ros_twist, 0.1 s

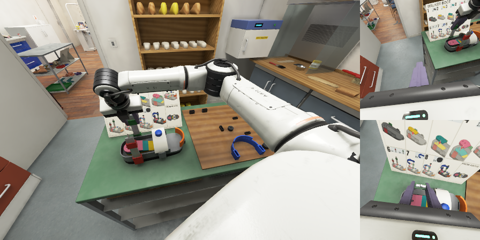R 593 -100 152, 41 -15 -90, -34 -94 0, 35. L 435 331 259, 66 -38 -65, -50 -87 0, 0. Base. Head -35 42. Camera 138 -48 524, 61 -42 -67, -57 -82 0

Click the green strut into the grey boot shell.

right_twist: {linear: {x: 0.003, y: -0.002, z: -0.026}, angular: {x: 0.00, y: 0.00, z: 0.00}}
right_gripper: {position: 0.000}
left_twist: {linear: {x: 0.000, y: 0.000, z: 0.000}, angular: {x: 0.00, y: 0.00, z: 0.00}}
left_gripper: {position: 0.000}
cmd_vel: {linear: {x: 0.000, y: 0.000}, angular: {z: 0.00}}
head: {pan: 0.00, tilt: 0.00}
